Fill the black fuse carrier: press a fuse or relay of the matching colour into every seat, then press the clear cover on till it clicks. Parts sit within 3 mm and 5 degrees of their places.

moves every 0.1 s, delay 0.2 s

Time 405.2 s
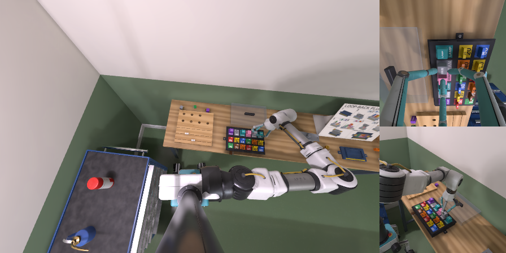C569 R627759338484599501440491421030t500477699i519513699m484510698e645654250

Rm499501500
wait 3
R498500499
hold
hold
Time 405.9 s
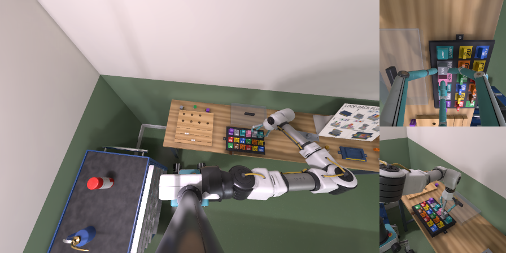C569 R627759338486599502440493421034t500476699i520512699m480512699e645654250

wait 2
R499499498t500506500i496497500m504498500
R500499498t500511500i491495500m509495500
R500499497500499499500t500509497i488493496m511493497
R501499497t500501500i499500500m500500501
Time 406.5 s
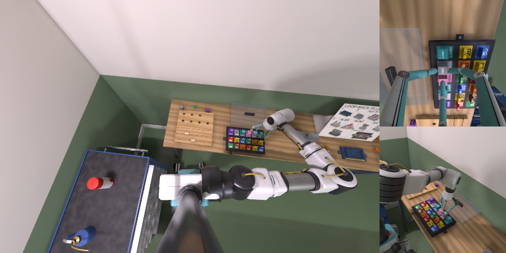C569 R627759338486599502440493421032t500478700i519511699m481511699e645654250

Rt500501501i500500501m500500501
R500500498t500511497i488493496m513493495
R500502499t500501500i500500501m501499500
R500505499t500506499i493496498m507496498
